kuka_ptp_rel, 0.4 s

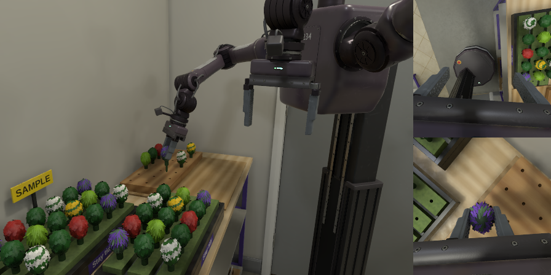R joints 70 71 -94 111 -49 -23 107, 480 -284 177, 37 9 -92, 24 -97 0, 36. L joints 157 62 -135 137 -83 31 -159, 332 258 417, 0 0 -100, 72 -70 0, 110. Torso joints 835. Base. Camera 616 760 546, -26 -93 -28, -96 26 2

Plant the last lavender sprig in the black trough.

R: PTP_REL {A1 0.92, A2 -15.48, A3 -0.26, A4 -0.76, A5 -6.36, A6 -7.80, A7 14.04}
R: GRIP(32.8)
L: PTP_REL {A1 0.08, A2 0.06, A3 0.03, A4 0.09, A5 -0.05, A6 0.04, A7 0.05}
